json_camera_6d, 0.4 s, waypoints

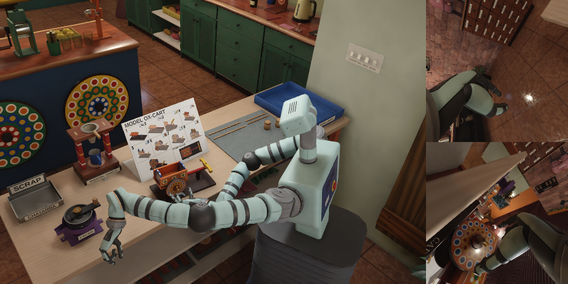R -149 224 1705, -51 -61 61, -84 21 -50, 59, tips 13 -9 104, 13 87 104, 5 37 62. L -326 395 1274, 31 86 41, 61 -51 61, 9, tips 12 -24 104, 13 -55 105, 6 -37 62. Base. Camera 2088, 4 -80 -60
{"right": {"position": [-0.149, 0.224, 1.705], "rotation": [-0.175, 0.764, 0.620, -0.844, 0.208, -0.495], "gripper": 0.059, "thumb": [0.013, -0.009, 0.104], "index": [0.013, 0.087, 0.104], "middle": [0.005, 0.037, 0.062]}, "left": {"position": [-0.326, 0.395, 1.274], "rotation": [-0.731, -0.056, 0.681, 0.607, -0.510, 0.609], "gripper": 0.009, "thumb": [0.012, -0.024, 0.104], "index": [0.013, -0.055, 0.105], "middle": [0.006, -0.037, 0.062]}, "base": [0.000, 0.000, 0.000]}

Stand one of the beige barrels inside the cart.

{"right": {"position": [-0.144, 0.221, 1.701], "rotation": [-0.193, 0.771, 0.607, -0.850, 0.178, -0.496], "gripper": 0.056, "thumb": [0.012, -0.005, 0.104], "index": [0.012, 0.084, 0.105], "middle": [0.005, 0.037, 0.062]}, "left": {"position": [-0.326, 0.395, 1.274], "rotation": [-0.731, -0.056, 0.680, 0.607, -0.509, 0.610], "gripper": 0.009, "thumb": [0.012, -0.025, 0.103], "index": [0.013, -0.055, 0.105], "middle": [0.006, -0.037, 0.062]}, "base": [0.000, 0.000, 0.000]}
